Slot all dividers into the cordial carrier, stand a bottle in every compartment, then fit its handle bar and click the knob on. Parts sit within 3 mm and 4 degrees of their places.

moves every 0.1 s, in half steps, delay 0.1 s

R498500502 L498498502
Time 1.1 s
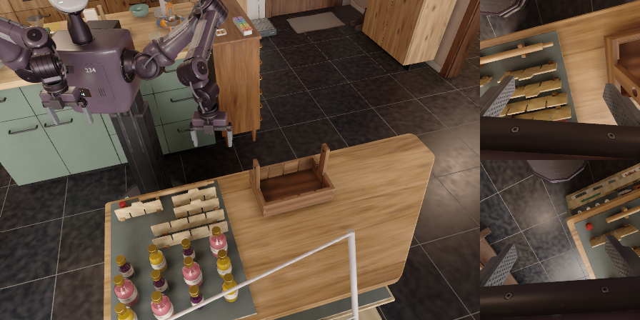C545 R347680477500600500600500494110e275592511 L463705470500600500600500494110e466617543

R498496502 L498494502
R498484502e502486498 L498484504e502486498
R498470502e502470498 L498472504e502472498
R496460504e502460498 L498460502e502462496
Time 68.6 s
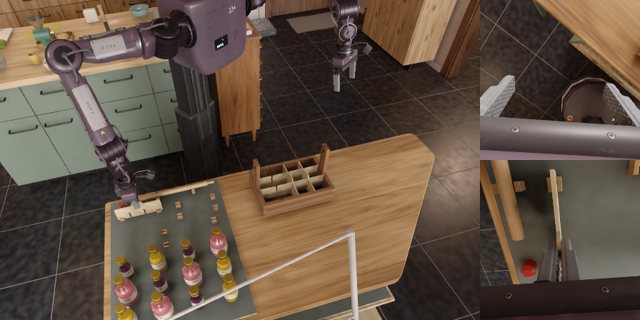C545 R390750440500600500526500403003e366616472 L594699548513599489433500425110e570611625

R536466487500512500500
R561466474500518500500
R581464463500524500500
R591464463500528500500e515528469
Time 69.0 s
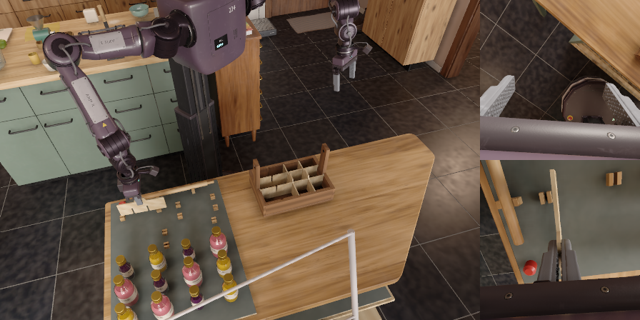C545 R398741437500600500518500402003e366613472 L594699548513599489433500425110e570611625

R595464469500530500500e519532465
R597460479500532500500
R596460493500534500500
R598460503500534500500
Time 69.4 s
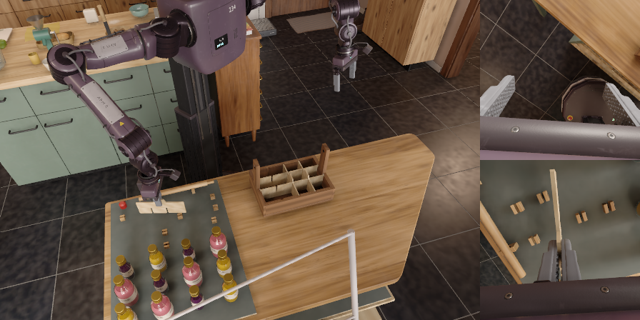C545 R419733429500600500495500400003e370619465 L594699548513599489433500425110e570611625

R598460511500534500500
R597460519500534500500
R595458525500536500500
R595458531500536500500
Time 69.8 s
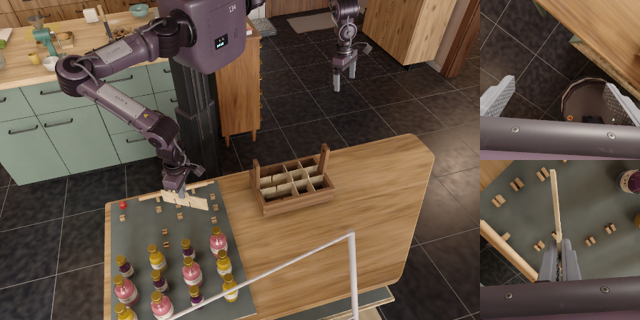C545 R443723432500600500466500406003e381624453 L594699548513599489433500425110e570611625

R595460535500534500500
R593460539500534500500
R591460541500534500500
R589460541500534500500
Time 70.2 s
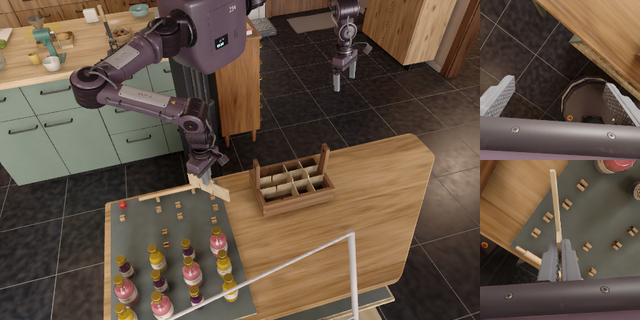C545 R462716438500600500445500416003e391626446 L594699548513599489433500425110e570611625

R591460541500534500500e595492459
R591460541502534500500e603470464 Le502500494
R591458537500534500500e605454474
R591460539500534500500e610446484
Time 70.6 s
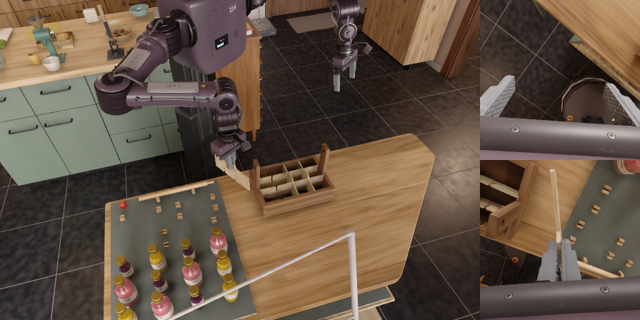C545 R482707447500600500426500433003e411624437 L594699548513599489433500425110e570611625

R591462541500536500500e608442494
R591468541500536500500e608438506
R591480541500534498500e611442518
R583508535500532498500e599466521
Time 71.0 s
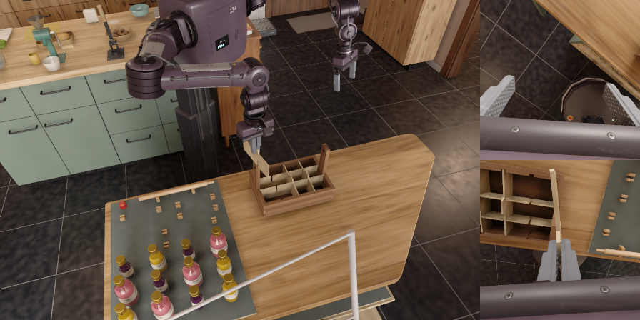C545 R503699456500600500411500455003e434611436 L594699548513599489433500425110e570611625

R569538530500526498500e589502519
R541572519500516500500
R514596508500508498500
R500606500
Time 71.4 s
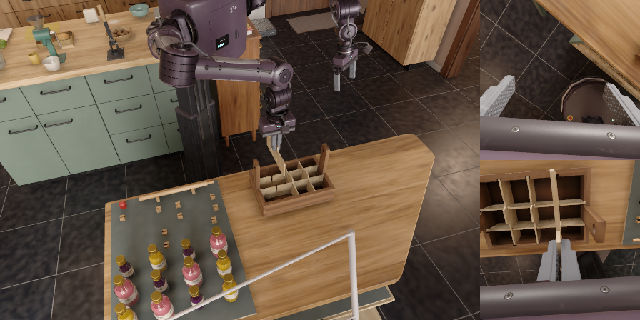C545 R518707462499600500404499473003e453610440 L594699548513599489433500425110e570611625

R494602498
R494584500
R496560502
R496530500500500500500
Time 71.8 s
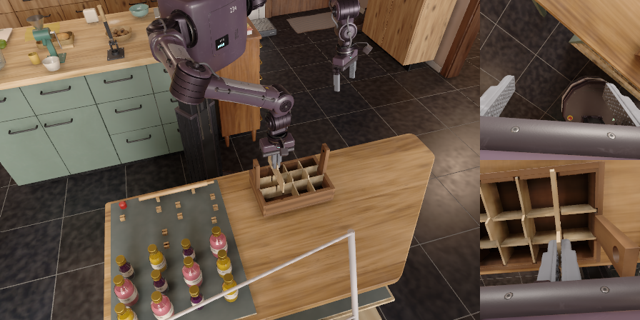C545 R519730462500600500403500474003e459624440 L594699548513599489433500425110e570611626

hold
hold
hold
hold
hold
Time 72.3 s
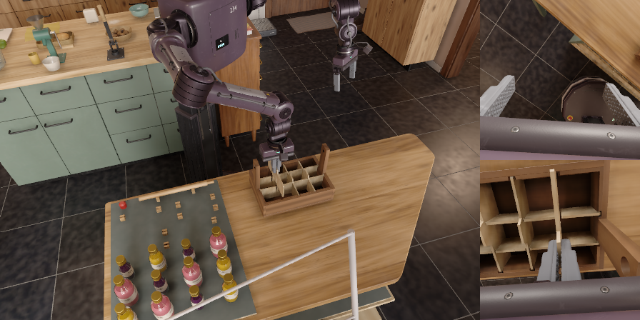C545 R518733462500600500403500474003e459624440 L594699548513599489433500425110e570611626

R496498500
R494498500
hold
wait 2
R496504500494500498500
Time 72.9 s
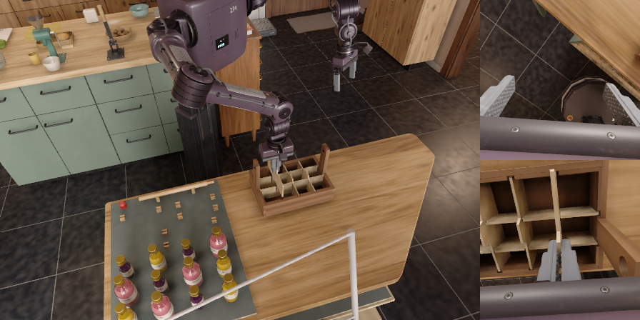C545 R518733462500600500403500474003e458624440 L594699548513599489433500425110e570611626

R498510500490500496500
R498514502490500496500
R496514504492500498500
R496510504498500500500
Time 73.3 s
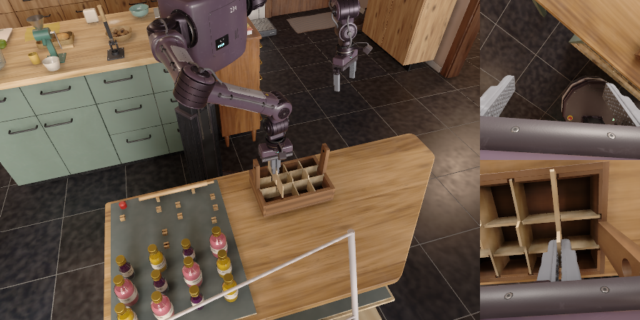C545 R518735462502600494403500474003e459625441 L594699548513599489433500425110e570611626

R496506502502500500500
R496508500506500502500
R496512496510500502500
R498520496510500502500
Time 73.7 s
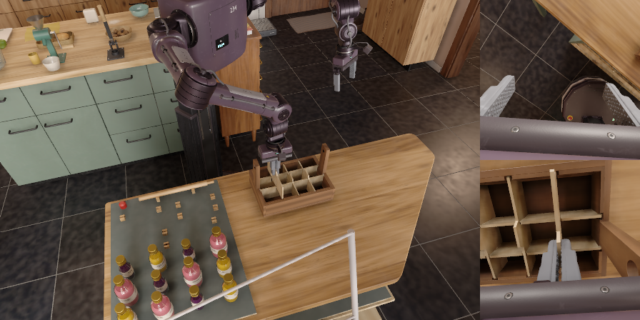C545 R518737463501600495403500474003e460626441 L594699548513599489433500425110e570611626

R498530496
R498538498502500500500
R498540498
R498536500
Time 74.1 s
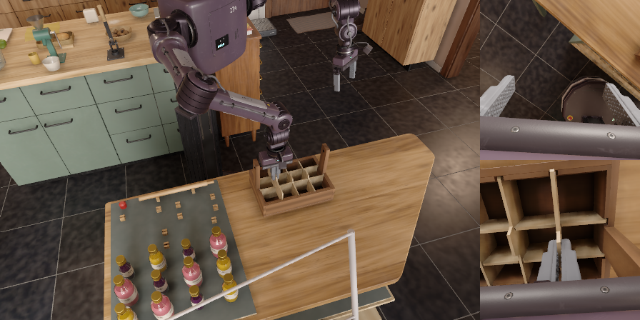C545 R518744462500600500403500474003e461631442 L594699548513599489433500425110e570611626

R498528500
R498520500
R498510500
R496504500
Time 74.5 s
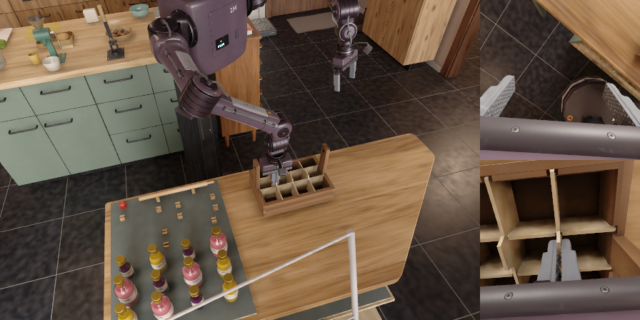C545 R518751462500600500403500474003e462635443 L594699548513599489433500425110e570611626

hold
hold
R496502500500500500539
hold
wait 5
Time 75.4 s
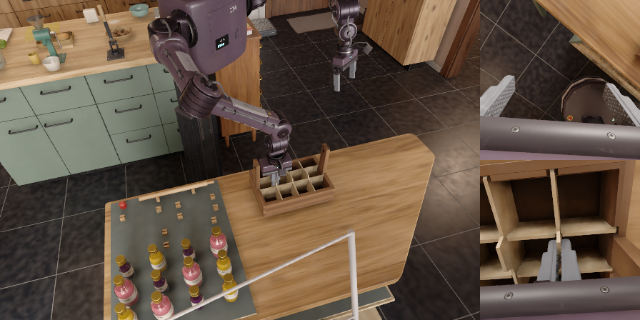C545 R518751462500600500403500474003e462635443 L594699548513599489433500425110e570611625

hold
hold
hold
hold
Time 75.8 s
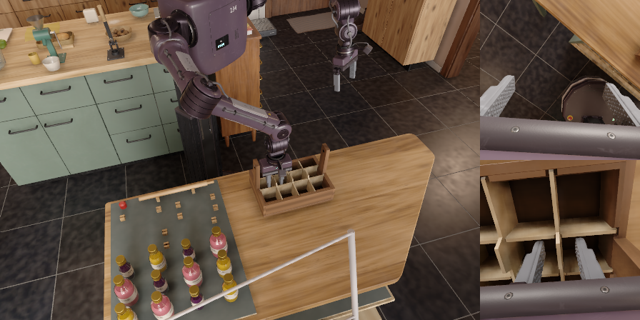C545 R518751462500600500403500474042e462635443 L594699548513599489433500425110e570611625

R498498500
R498484500
R498458500
R498430498
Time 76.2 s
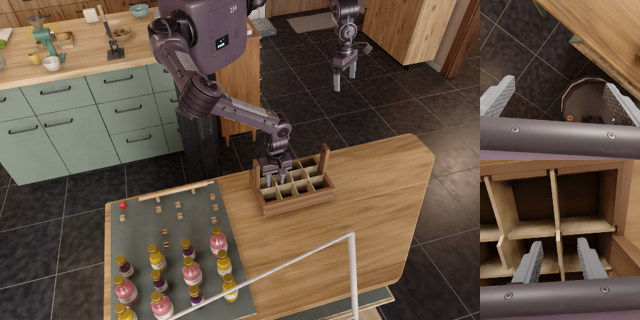C545 R518747462500600500403500474042e461633442 L594699548513599489433500425110e570611626

R496410494
R493414476498502500500e480448489
R490438448494502500500
R483466423492502498500
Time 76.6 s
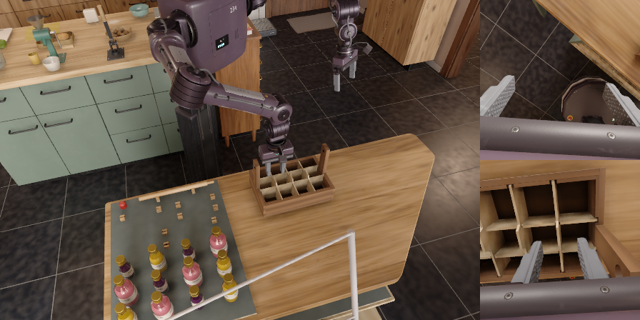C545 R518731458501600498403500475042e457625440 L594699548513599489433500425110e570611626

R475486403490504498500
R460494397488504496500
R447496402486504496500
R435498412484504497500
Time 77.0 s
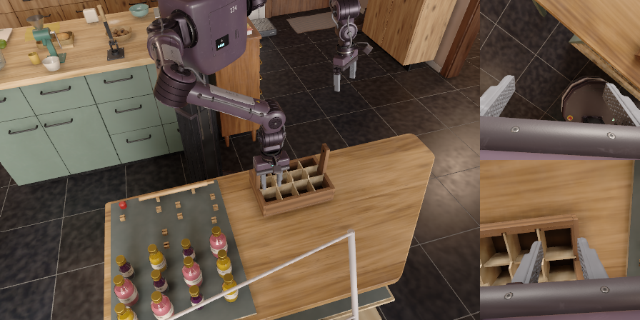C545 R510728434503599489402500478042e444620436 L594699548513599489433500425110e570611626

R427496420484506497500e428508491
R417494427484506497500e420504495
R412496433484504497500e418504499
R410496441484504497500e410512505
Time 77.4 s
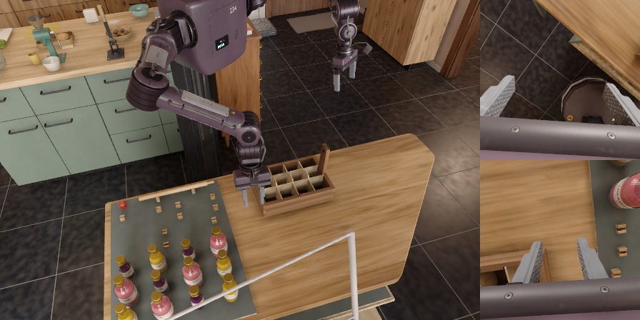C545 R493727418505597477402500481042e425621435 L594699548513599489433500425110e570611626

R406498447484506499500e408516515
R402496449484506499500
R402496453484504499500
R402496455484504499500
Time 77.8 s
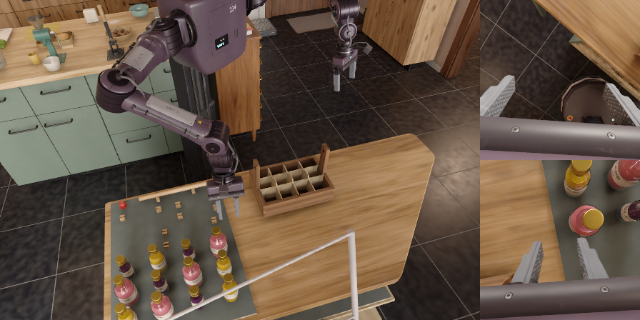C545 R475727407505594467401500485042e409623438 L594699548513599489433500425110e570611625

R400494453484506499500
R402496453486506496500
R402500455486504496500
R417506461486504498500
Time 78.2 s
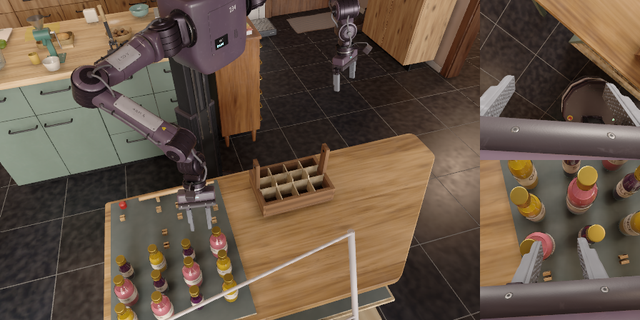C545 R450726395505589455401500489042e385626450 L594699548513599489433500425110e570611625

R441514472490502500500
R465516485494502500500
R488508496
hold
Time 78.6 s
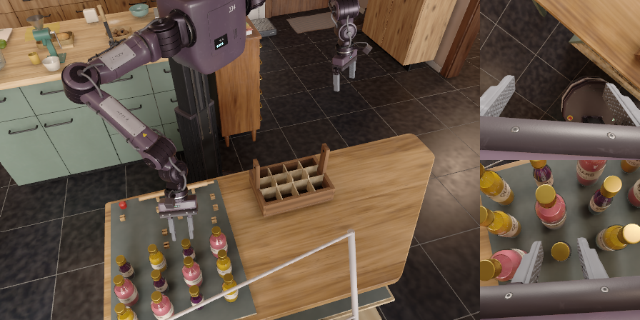C545 R442729391505587451400500490042e381626453 L594699548513599489433500425110e570611625

hold
hold
hold
hold
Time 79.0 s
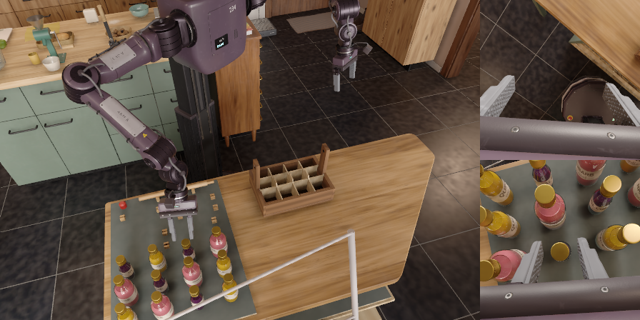C545 R442729391505587451400500491042e381626453 L594699548513599489433500425110e570611625

R502498504
hold
hold
hold
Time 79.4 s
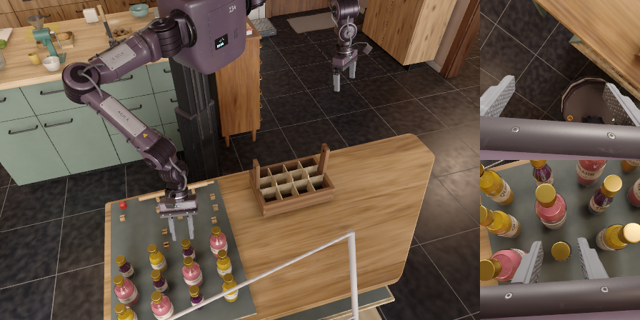C545 R442729391505587451400500491042e381626453 L594699548513599489433500425110e570611625

R498522504
R500546504
R500554502
R500546502
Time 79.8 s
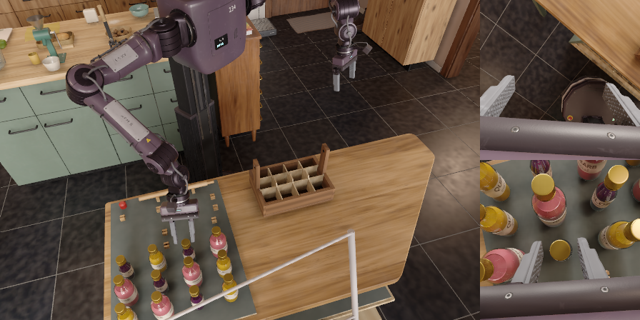C545 R442737391505587451400500491042e385627449 L594699548513599489433500425110e570611625

R498526504
R498506504
hold
hold
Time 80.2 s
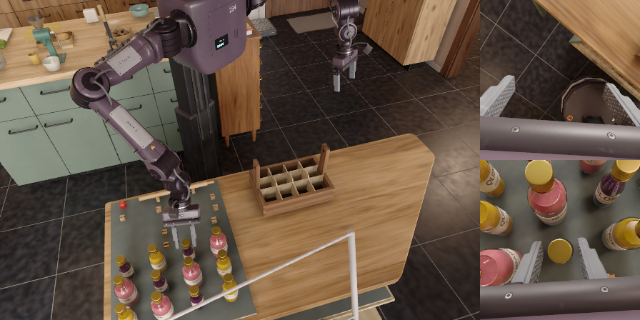C545 R442741392505587451400500491042e387627448 L594699548513599489433500425110e570611625

R500498502500500500460
R500498502500500500460
R500498502500500500460
R500498502500500500463
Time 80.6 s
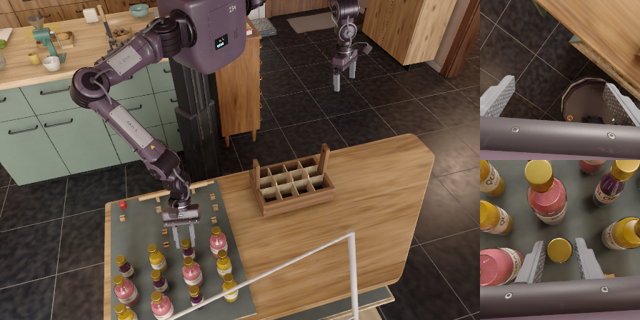C545 R442741392505587451400500491030e387627448 L594699548513599489433500425110e570611625

hold
hold
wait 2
R498494502
R498472502
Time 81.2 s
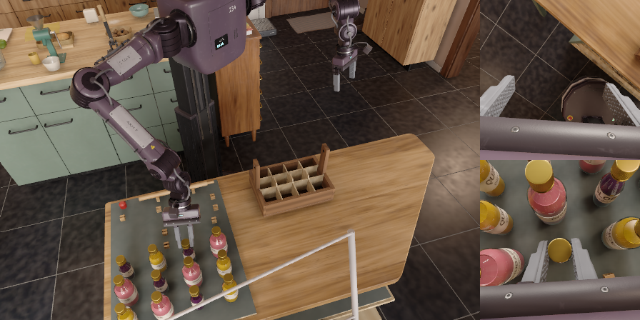C545 R442741392505587451400500491027e387627448 L594699548513599489433500425110e570611625

R500444502
R502416502
R500400504
R498392504
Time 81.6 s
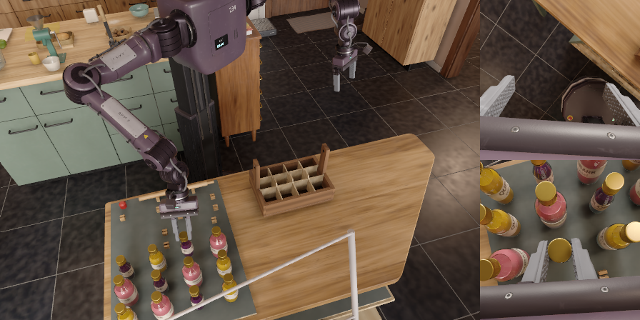C545 R442728391505587451400500490027e381626453 L594699548513599489433500425110e570611625

R502394502
R512404506498496500500
R526420511498492500500
R555450522500486500500
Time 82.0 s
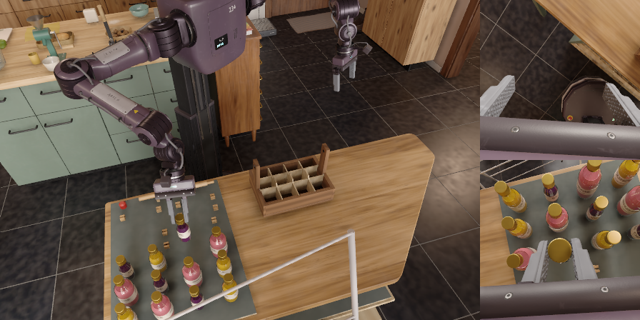C545 R444706392506587450401500488027e375626459 L594699548513599489433500425110e570611625

R583478533500480500500
R599498541500476500500
R602506543500474500500
R600508545500474500500
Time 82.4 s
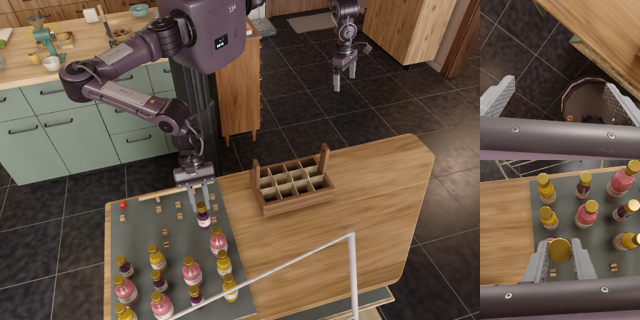C545 R465703400515587452404500470027e384624451 L594699548513599489433500425110e570611625

R598510545500474500500
R598510547500474498500
R596510547500474498500
R592510551500474500500
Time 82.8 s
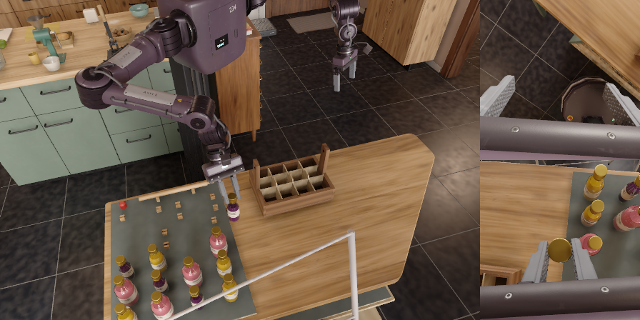C545 R487706410524587456412500452027e398624442 L594699548513599489433500425110e570611625

R592510555500472500500e575498467
R590510561500472500500e577500473
R586508563500474498500e575500479
R580510569500474498500
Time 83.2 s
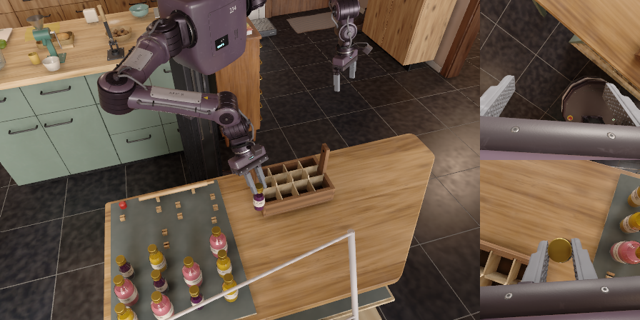C545 R507709423532587462424500435027e414624436 L594699548513599489433500425110e570611625

R577510573500472500500
R575510577500472500500
R573510580500474498500
R567512584500474500500e578506499
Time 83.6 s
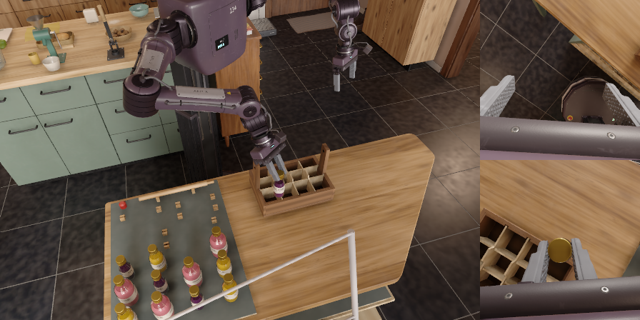C545 R522711437539587469437500422027e426626435 L594699548513599489433500425110e570611626

R561510588500472500500e576502505
R557510590500474500500
R555510590500474498500
R555510592500474498500
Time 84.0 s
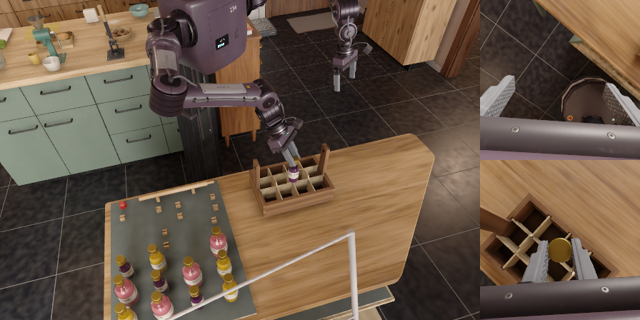C545 R536714457544587477454500411027e442627436 L594699548513599489433500425110e570611625

R553510590500474500500
R553510590500474500500
R551508586500476500500e571510530
R541506573502480500500e559506530
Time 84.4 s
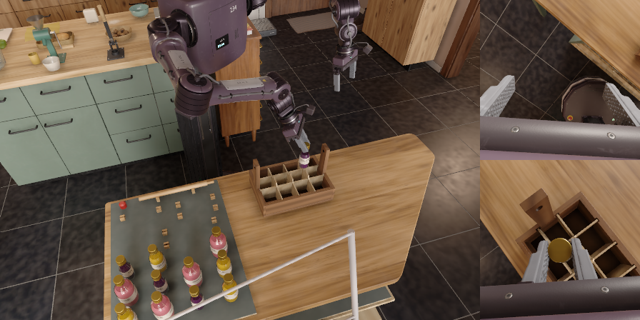C545 R549717477547587486472500404027e458631441 L594699548513599489433500425110e570611625

R530504551502486498500e539504521
R513506526500492498500
R498510506
R496508498
